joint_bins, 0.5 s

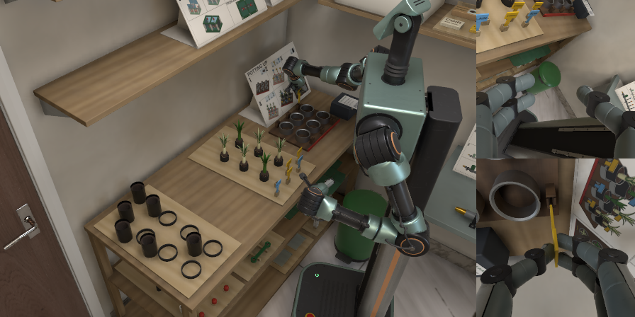R joints 18 45 52 11 -77 4, 397 -736 134, -16 -49 -85, 92 -39 5, 0, tips 0 -7 144, 12 7 146, -12 7 146. L joints -35 6 138 64 -97 55, 207 51 254, -8 -84 -53, -73 -31 60, 44, tips 0 31 145, 12 -30 147, -12 -30 147. Torso joints 849. Base. Camera 198 1221 1409, 19 -72 -67, -97 -26 0

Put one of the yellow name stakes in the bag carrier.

124 132 127 142 136 120 0 128 128 128 128 128 128 128 128 128 128 128 128 128 128 128 90 128 128 128 128 128 128 128 128 128 128 128 128 128
